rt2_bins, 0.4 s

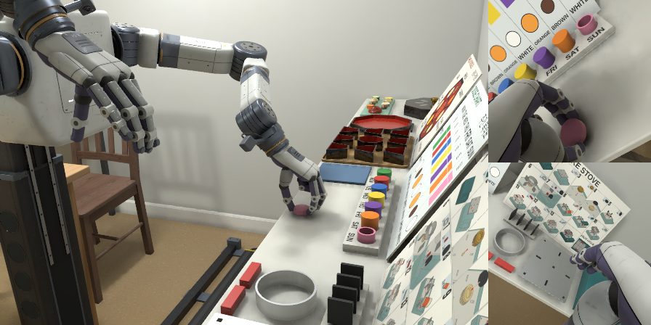R 460 -333 301, 0 0 -100, 100 0 0, 96, tips 15 -12 123, 21 106 124, 4 106 125, -13 107 122, -28 104 102. L 586 110 18, 0 0 -100, -100 0 0, 27, tips 15 -27 124, 24 -69 125, 6 -70 125, -10 -40 64, -21 -40 57. Base. Camera 848 -796 459, -38 87 -33, 92 38 -5

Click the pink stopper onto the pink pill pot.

0 128 128 128 128 128 128 0 128 128 128 128 128 128 128 128 128 128 128 128 128 128 128 132 125 158 128 128 128 224 129 124 125 128 132 127 129 131 126 128 128 126 128 129 126 128 128 128
